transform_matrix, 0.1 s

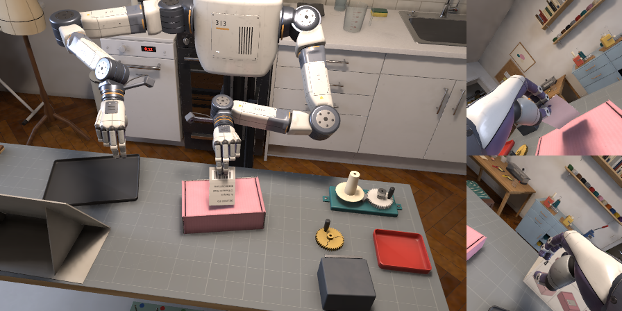R 571 -259 1103, 25 6 -97, 94 23 26, 30, tips 15 24 124, 24 69 126, 6 69 125, -10 40 66, -21 39 59. L 540 20 1040, 65 16 -74, -72 -17 -67, 0, tips 15 -42 124, 23 -54 125, 5 -52 125, -10 -42 56, -22 -41 51. Base. Camera 1390 143 1802, -77 -8 -63, -13 99 2
right matrix: -0.241 0.938 0.249 0.571 0.971 0.233 0.062 -0.259 0.001 0.257 -0.967 1.103; gripper: 0.030; thumb: 0.015 0.024 0.124; index: 0.024 0.069 0.126; middle: 0.006 0.069 0.125; ring: -0.010 0.040 0.066; little: -0.021 0.039 0.059
left matrix: 0.228 -0.725 0.650 0.540 -0.974 -0.167 0.155 0.020 -0.004 -0.669 -0.744 1.040; gripper: 0.000; thumb: 0.015 -0.042 0.124; index: 0.023 -0.054 0.125; middle: 0.005 -0.052 0.125; ring: -0.010 -0.042 0.056; little: -0.022 -0.041 0.051
base: 0.000 0.000 0.000

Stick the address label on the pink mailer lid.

right matrix: -0.241 0.938 0.249 0.571 0.971 0.233 0.062 -0.259 0.000 0.256 -0.967 1.103; middle: 0.007 0.069 0.125
left matrix: 0.227 -0.726 0.649 0.538 -0.974 -0.169 0.152 0.020 -0.001 -0.666 -0.746 1.026; thumb: 0.016 -0.055 0.119; index: 0.022 -0.048 0.123; middle: 0.005 -0.045 0.122; ring: -0.010 -0.043 0.056; little: -0.021 -0.041 0.051
